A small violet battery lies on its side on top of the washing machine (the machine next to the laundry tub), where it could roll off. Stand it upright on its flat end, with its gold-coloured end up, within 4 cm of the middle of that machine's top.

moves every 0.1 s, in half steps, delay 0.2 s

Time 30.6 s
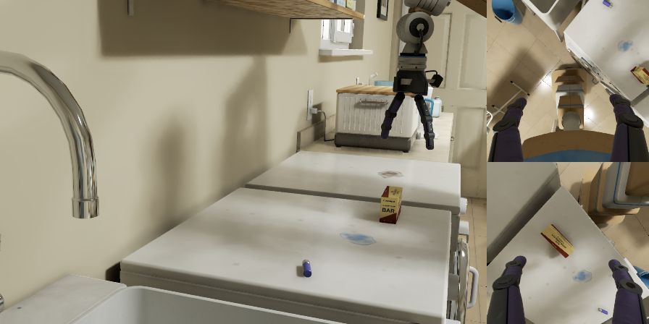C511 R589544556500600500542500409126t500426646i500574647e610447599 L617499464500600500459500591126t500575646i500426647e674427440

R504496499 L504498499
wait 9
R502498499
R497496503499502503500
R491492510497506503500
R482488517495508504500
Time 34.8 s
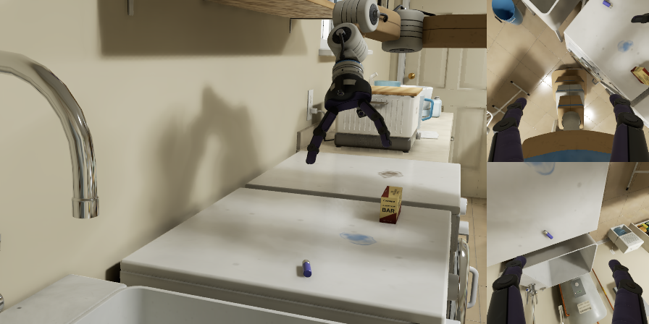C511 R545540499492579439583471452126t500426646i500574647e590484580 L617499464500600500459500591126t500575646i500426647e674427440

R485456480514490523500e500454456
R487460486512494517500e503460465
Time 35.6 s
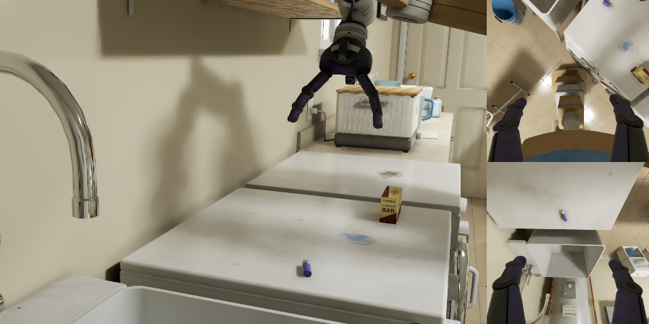C511 R538526492479584450592500462126t500426646i500574647e590470567 L617499464500600500459500591126t500575646i500426647e674427440

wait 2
R506494500
R508494499
hold
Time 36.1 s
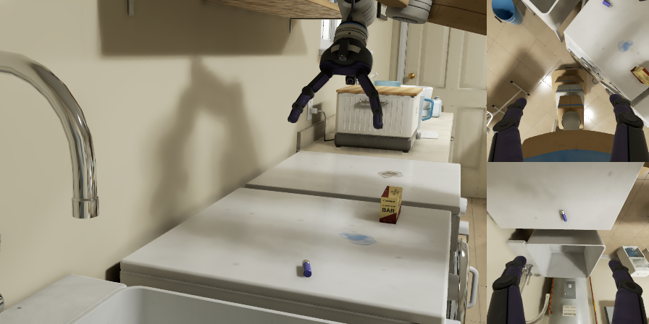C511 R539527492479584450592500462126t500426646i500574647e590470567 L617499464500600500459500591126t500575646i500426647e674427440

hold
hold
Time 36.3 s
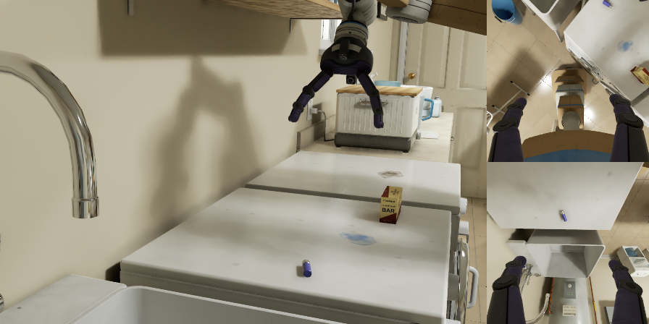C511 R539526492479584450592500462126t500426646i500574647e590469568 L617499464500600500459500591126t500575646i500426647e674427440

R496502489t500512500i500488500
R489510479
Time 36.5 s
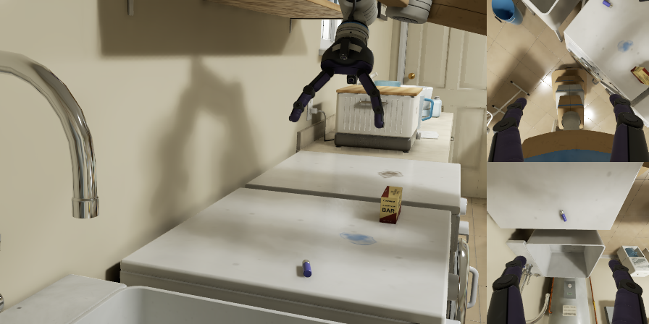C511 R539526492479584450592500462126t500426646i500574647e590469568 L617499464500600500459500591126t500575646i500426647e674427440

R480522467t500510499i500490499
R474532460t500507499i500490499
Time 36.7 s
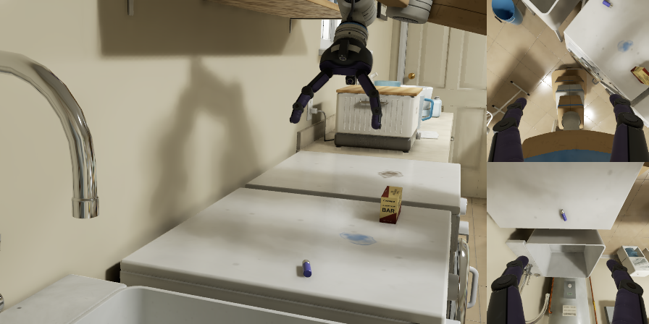C511 R538527491479584450592500462117t500433647i500567647e590470567 L617499464500600500459500591126t500575646i500426647e674427440

R471540459t500506500i500489500
R473546463499502503500t500506500i500488500
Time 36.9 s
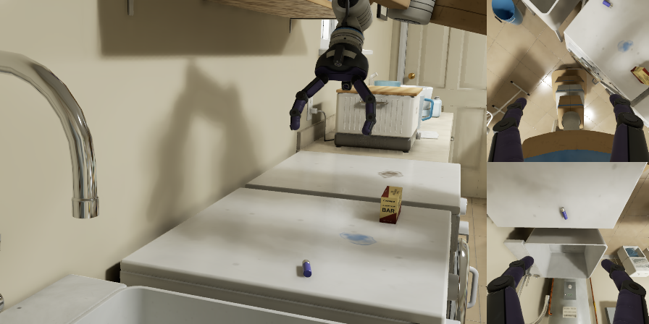C511 R535530487480584450592499462105t500439646i500561647e589470562 L617499464500600500459500591126t500575646i500426647e674427440

R478550467t500506500i500488498
R482552472t500507500i500488494
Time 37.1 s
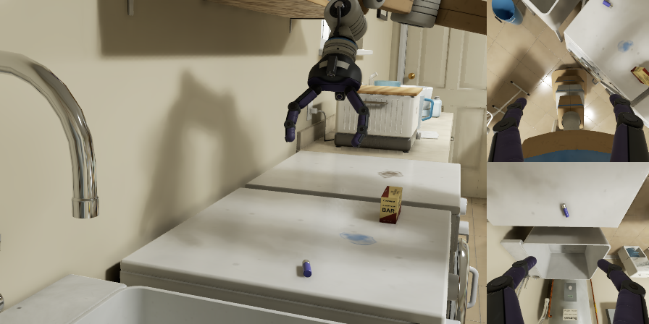C511 R532535483480584450593499462094t500443646i500553647e589473554 L617499463500600500459500591126t500575646i500426647e674427440

R489542479t500508500i500487488
R493530485t500508499i500494493
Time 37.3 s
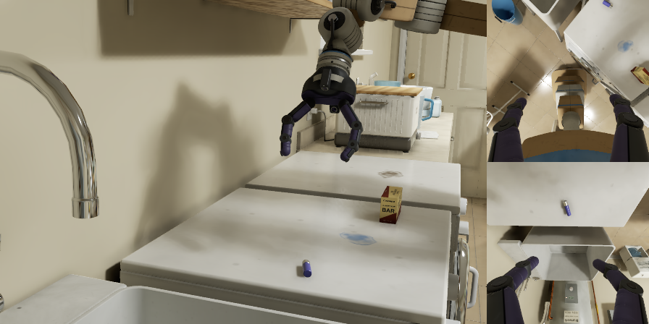C511 R529540480480584449592499462082t500447646i500545645e590476548 L617499464500600500459500591126t500575646i500426647e674427440

R500514494t500508496i500497494
Rt500508493
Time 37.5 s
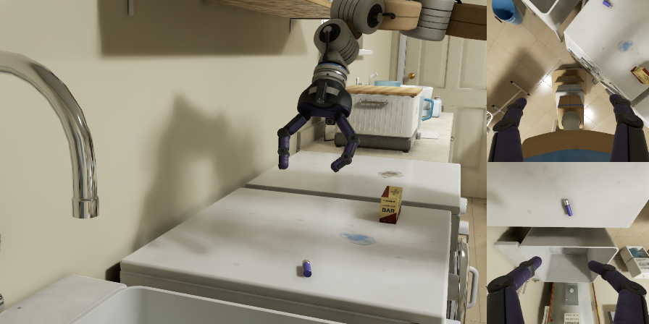C511 R528545478480584449592499462068t500452646i500536638e591479542 L617499464500600500459500591126t500575646i500426647e674427440

Rt500505494
Rt500504493
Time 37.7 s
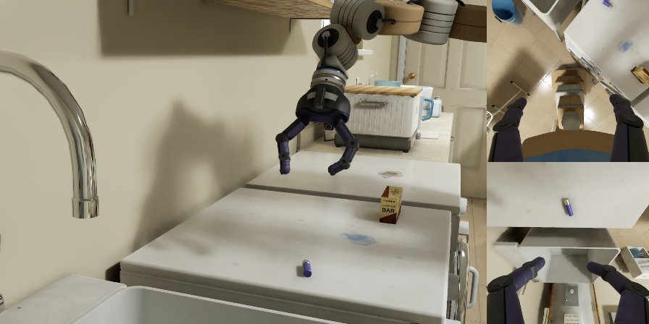C511 R527546477479584449592500462061t500458643i500535636e592481539 L617499463500600500459500591126t500575646i500426647e674427440

Rt500504495
Rt500503501i500495499
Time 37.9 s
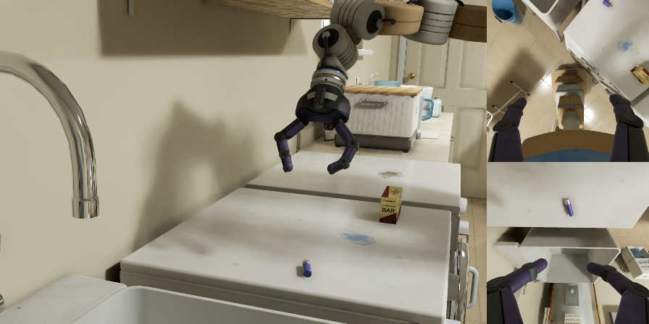C511 R527546477479584449592500461057t500461639i500535634e592481539 L617499464500600500459500591126t500575646i500426647e674427440

Rt500499502i500500501
R509498501t500500499i500499500
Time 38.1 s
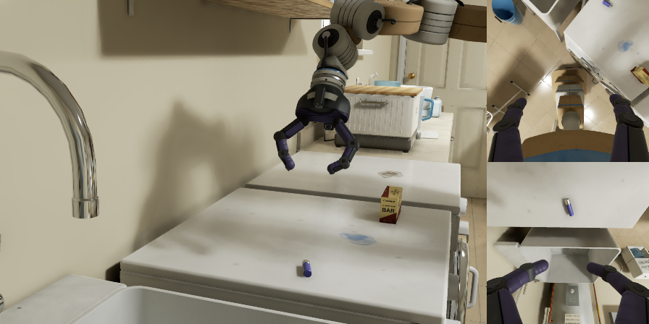C511 R527546477479584449592500461054t500464635i500535634e592481539 L617499464500600500459500591126t500575646i500426647e674427440

Rt500501496i500502500
Rt500501497
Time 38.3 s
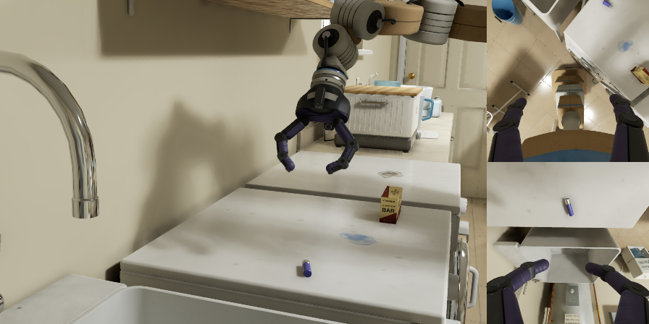C511 R527546477479584449592500461052t500464638i500533634e592481539 L617499464500600500459500591126t500575646i500426647e674427440

Ri500501500
hold
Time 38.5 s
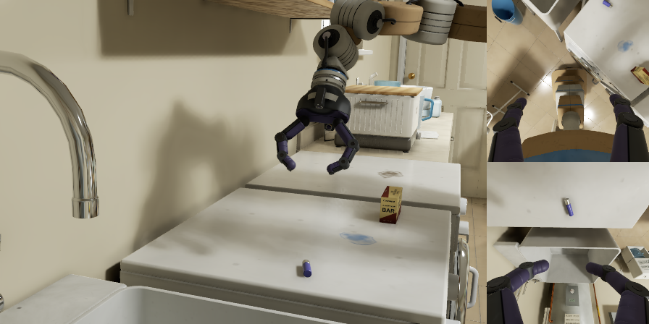C511 R527547477479584449592500461053t500465634i500534634e592481540 L617499464500600500459500591126t500575646i500426647e674427440

R509500501 L504502499
R509510501e502514493 L504510499e498514501
R507524502e501530491 L504524499e501526502
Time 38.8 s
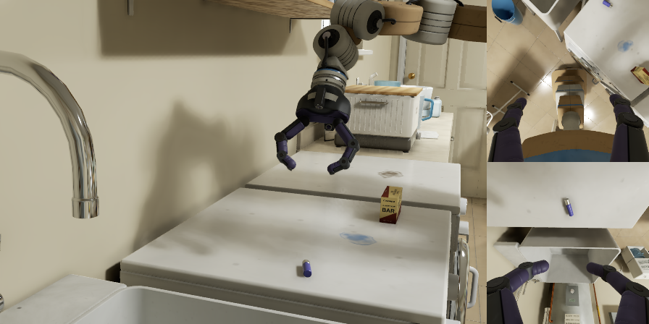C511 R527547477479584449592500461053t500464634i500535634e592481540 L617499464500600500459500591126t500575646i500426647e674427440

R507536502e501542491 L504538499e500538500
R507546502e500548494 L504548499e495544497
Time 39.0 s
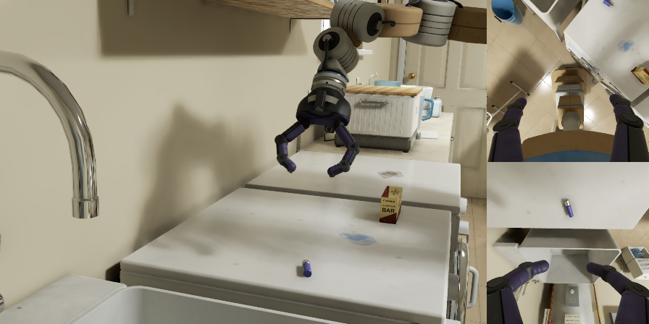C511 R527549477479584450592500461054t500464634i500535634e591482540 L617501464500600500459500591126t500575646i500426647e674428440

R507548502e500548494 L504548499e494544496
R506542500500500500500e500544494 L504542499e495542497
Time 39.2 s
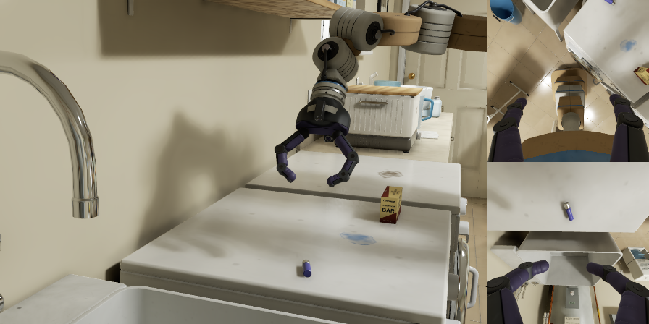C511 R527553477479584450592500461054t500464634i500535634e591486540 L617506464500600500459500591126t500575646i500426647e675431440

R508536499e500540494 L506536498e497542499
R509536501e501542496 L506536498e498542501
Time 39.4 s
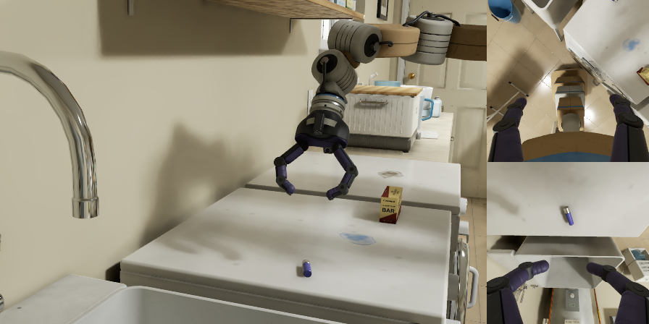C511 R527559477479584450592500461054t500464634i500535634e591491540 L617511464500600500459500591126t500575646i500426647e674436440

R507538502e499544496 L504538499e496544501
R507538502e499544496 L504538499e496544501
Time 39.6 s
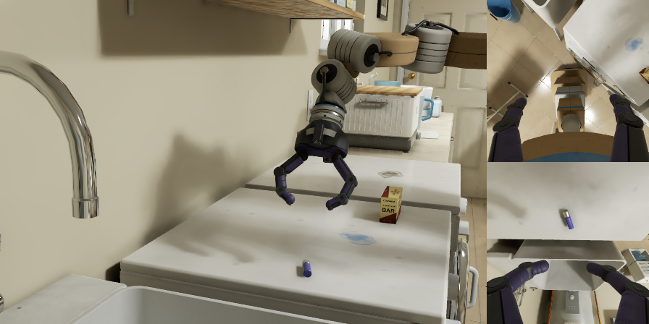C511 R527563477479584450592500461054t500464634i500535634e591495540 L617515464500600500459500591126t500575646i500426647e674440439

R506538500e499544496 L504540499e496546501
R506538500e499544496 L504538499e496544501
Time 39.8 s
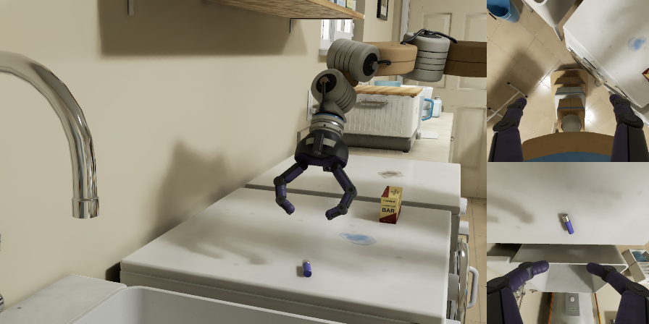C511 R527566477479584450592500461054t500464634i500535634e591500541 L617519463500600500459500591126t500575646i500426647e674444439

R507538502e499544496 L504540499e496546499
R507536502e499542496 L504538499e496542499
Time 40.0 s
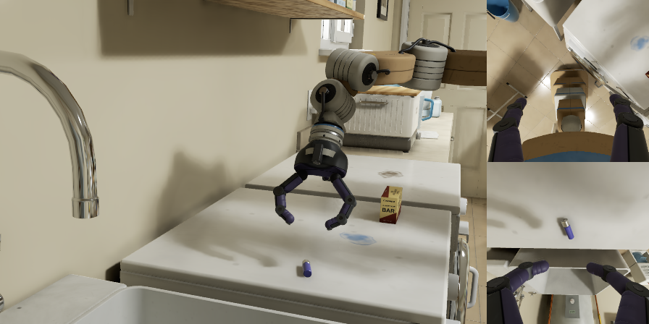C511 R527572477479584450592500461054t500464634i500535634e590504541 L617524463500600500459500591126t500575646i500426647e675448439

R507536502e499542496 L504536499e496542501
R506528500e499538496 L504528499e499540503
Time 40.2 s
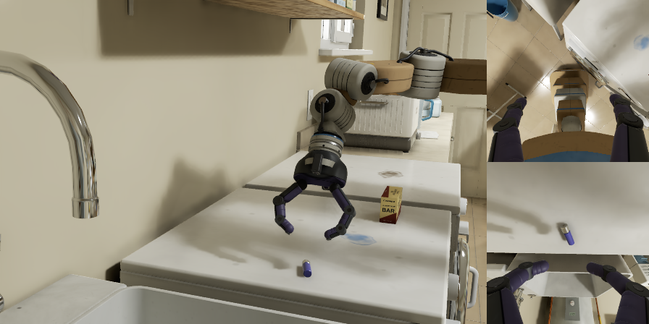C511 R527576477479584450592500461054t500464634i500535634e590509542 L617529463500600500459500591126t500575646i500426647e674452439

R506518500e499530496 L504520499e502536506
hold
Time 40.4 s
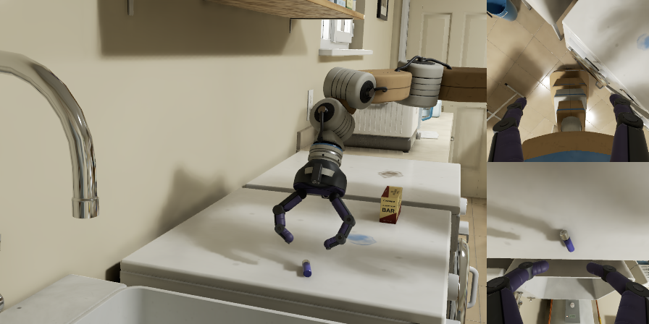C511 R527580478479584450592500461054t500464634i500535634e589513542 L617532463500600500459500591126t500575646i500426647e674456439

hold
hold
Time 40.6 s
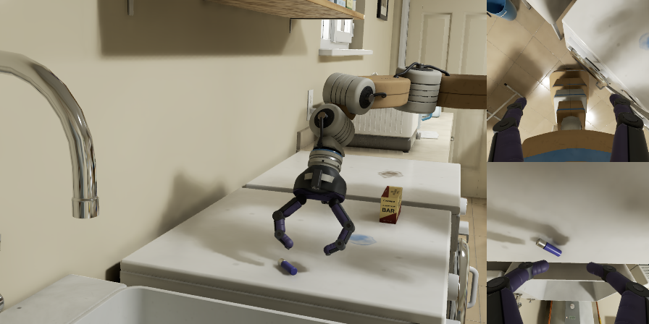C511 R527582477479584450592500461054t500464634i500535634e589516543 L617534463500600500459500591126t500575646i500426647e675460439

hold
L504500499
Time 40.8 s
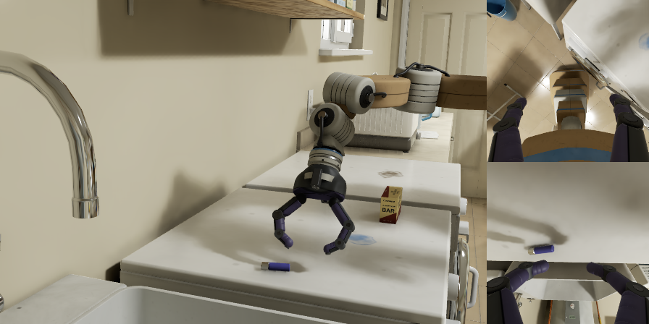C511 R527581477479584450592500461054t500464634i500535634e589516543 L617534463500600500459500591126t500575646i500426647e676460440

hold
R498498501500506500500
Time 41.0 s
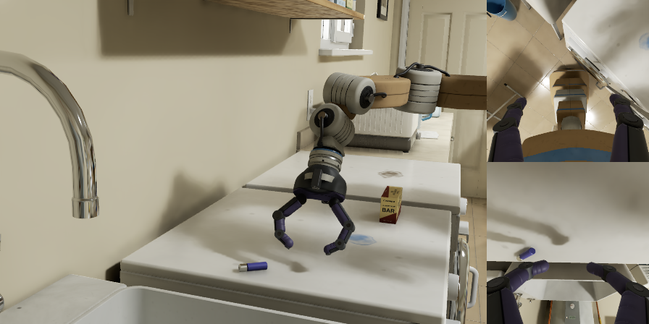C511 R527581477479584450592500461054t500464634i500535634e589516543 L617534463500600500459500591126t500575646i500426647e675460439

R487496500501514502500
R473494501499526504500
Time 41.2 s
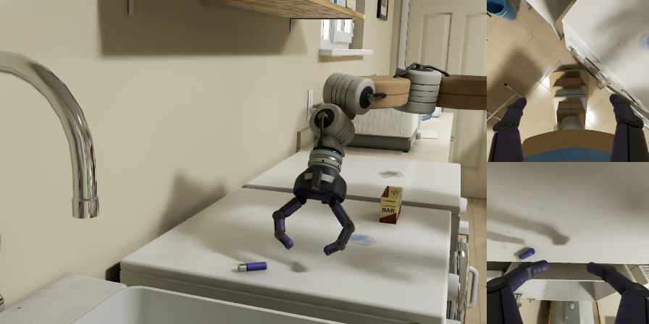C511 R527581477479584450592500461054t500464634i500535634e589516543 L617534463500600500459500591126t500575646i500426647e675460439

R462492500496540508500
R454490501493548511500
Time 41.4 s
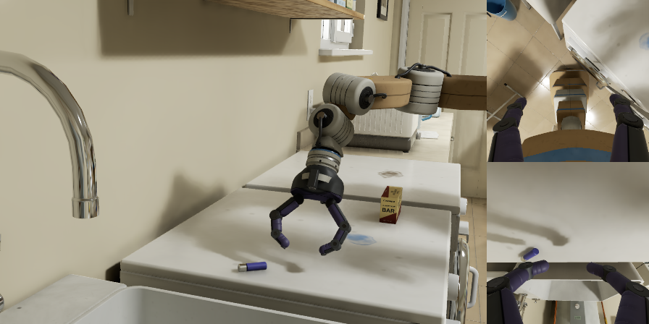C511 R525581477475584451590500455053t500464634i500535634e589516541 L617534463500600500459500591126t500575646i500426647e675460439

R452488501493550511500
R453492499491550511500
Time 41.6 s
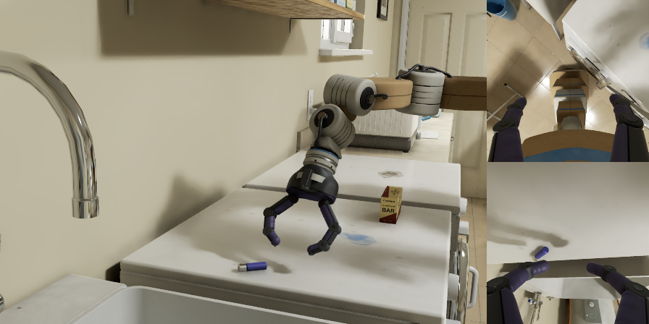C511 R521581477468583453584501445053t500464634i500535634e590517540 L617534463500600500459500591126t500575646i500426647e675460439

R455500498487550513500
R462508500487544513500
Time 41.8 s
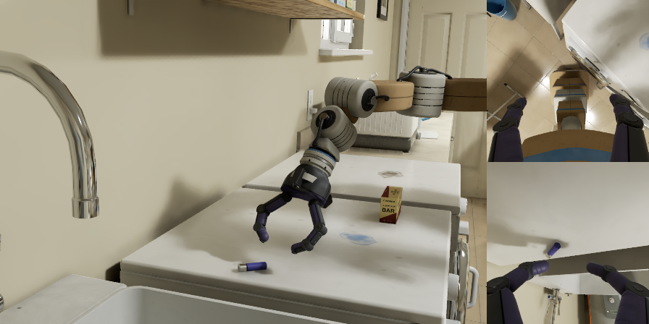C511 R515580478457580458572502431053t500465634i500535634e590518538 L617534464500600500459500591126t500575646i500426647e675460439

R475514500491532510500
R489514499494520508500
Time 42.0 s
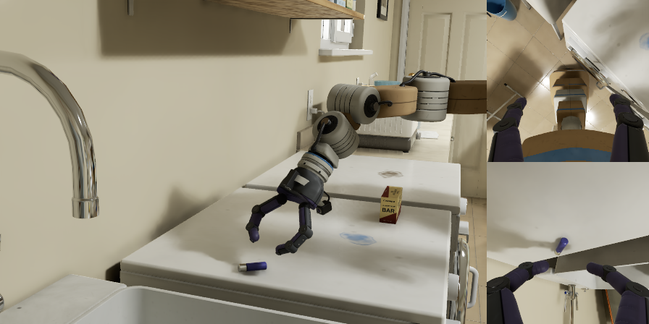C511 R508580478445576465555501417053t500465634i500535634e591520535 L617534463500600500459500591126t500575646i500426647e675460439

R500506500
hold
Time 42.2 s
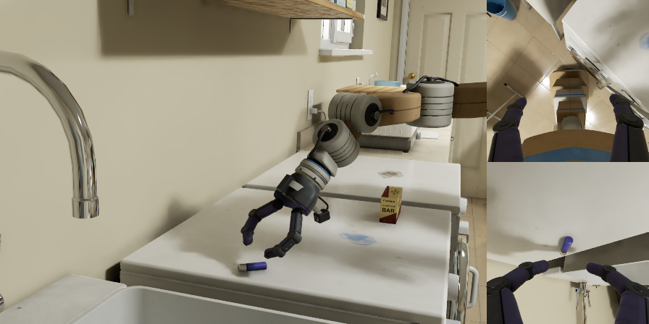C511 R505582478440573468547500412053t500465634i500535634e593522532 L617534464500600500459500591126t500575646i500426647e675460439

hold
hold
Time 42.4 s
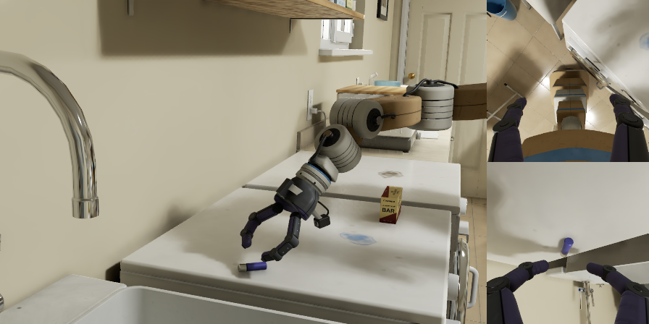C511 R505583478438572469545500411053t500465634i500535634e593524532 L617534463500600500459500591126t500575646i500426647e675460439

R505506503t500512496i500488496
R505516503498502501500
R505520503t500503499i500499499
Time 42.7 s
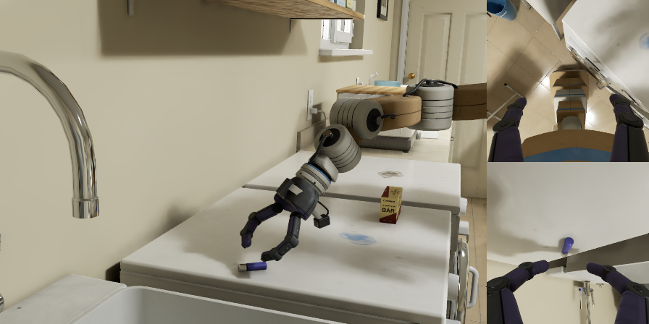C511 R505583478438572469545500411053t500465634i500535634e593524532 L617534464500600500459500591126t500575646i500426647e675460439

R506520504499502503500t500500498i500497497
R505518503499502503500t500502499i500497499
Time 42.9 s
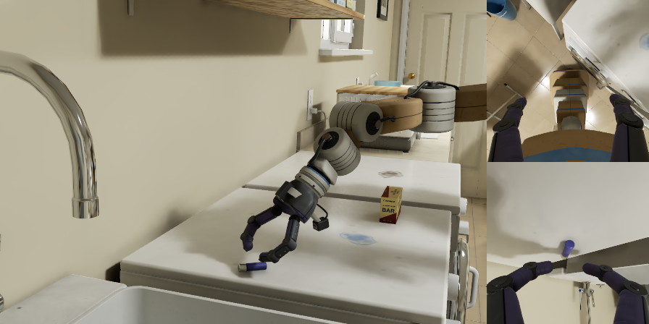C511 R504585478438572469545500410036t500474631i500526632e593525531 L617534463500600500459500591126t500575646i500426647e675460439

R506518504t500504499
R509514501501502502500
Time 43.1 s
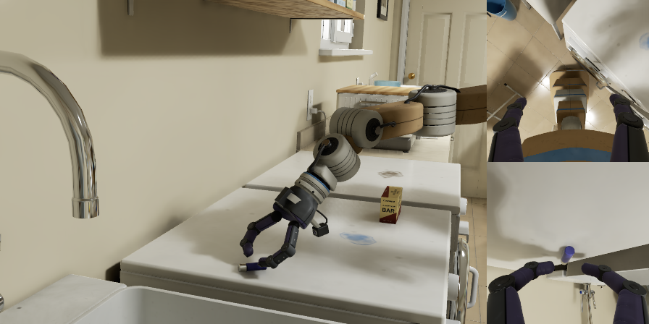C511 R504587478437571469544500410038t500473631i500527631e593527531 L617534463500600500459500591126t500575646i500426647e675460439

R509508501501502502500
hold
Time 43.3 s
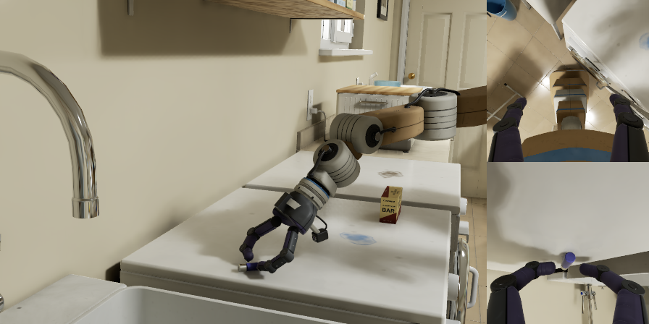C511 R504590478437571469543500410031t500476630i500524630e594528529 L617534464500600500459500591126t500575646i500426647e675460439

R509498503
Rt500499500
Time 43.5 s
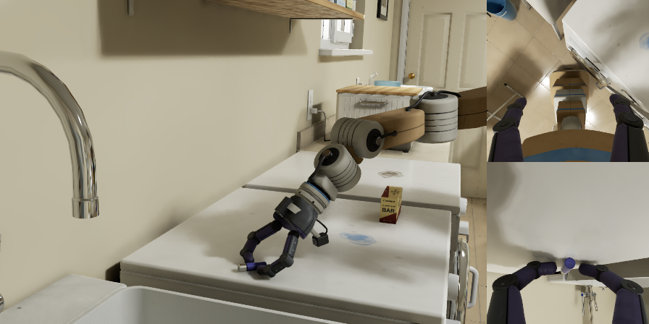C511 R504591478436571470543500409030t500476630i500523630e595529529 L617534463500600500459500591126t500575646i500426647e675460439

R508498504t500501499i500496499
Rt500502499i500494498
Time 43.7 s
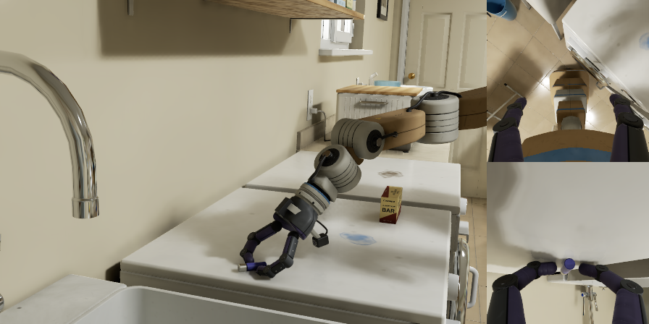C511 R504591478436571470542500409029t500477630i500523630e594529529 L617534463500600500459500591126t500575646i500426647e675460439

Rt500503499
Rt500502500
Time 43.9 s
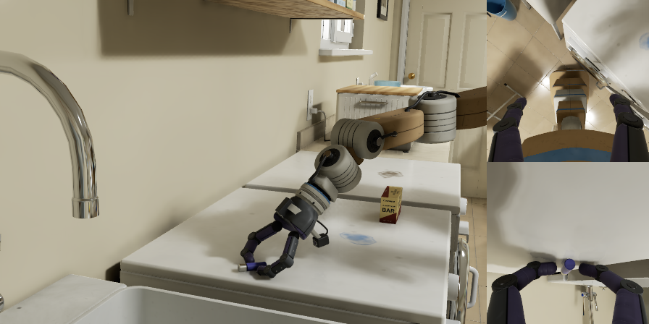C511 R504591478436571470542500409029t500477629i500522630e594529530 L617534464500600500459500591126t500575646i500426647e675460439

Rt500502500i500498500
hold
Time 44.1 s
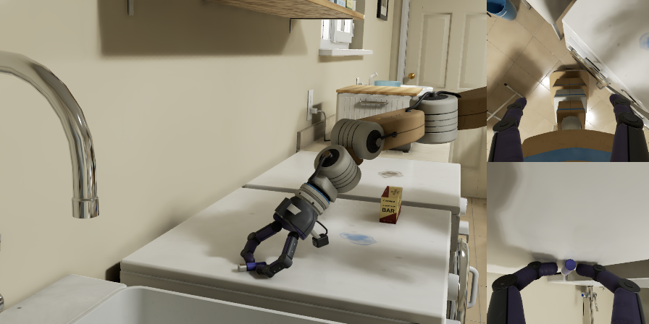C511 R504592478436571470542500409023t500478629i500518629e595529529 L617534463500600500459500591126t500575646i500426647e675460439

hold
Rt500501501i500499501
Rt500501501
Rt500502500i500499500
Rt500502500i500498500
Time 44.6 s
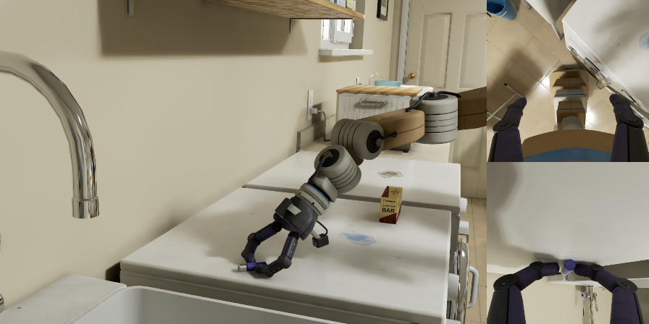C511 R504591478436571470542500409019t500481629i500516629e595529529 L617534463500600500459500591126t500575646i500426647e675460439

hold
hold
Rt500501500i500499500
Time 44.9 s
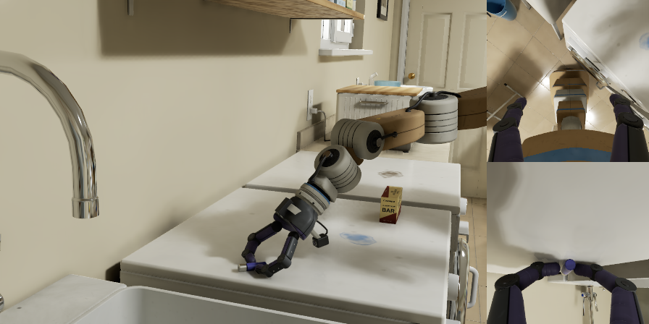C511 R504591478436571470542500409017t500482629i500515629e595529529 L617534463500600500459500591126t500575646i500426647e675460439

Ri500499500
Rt500501500i500499500
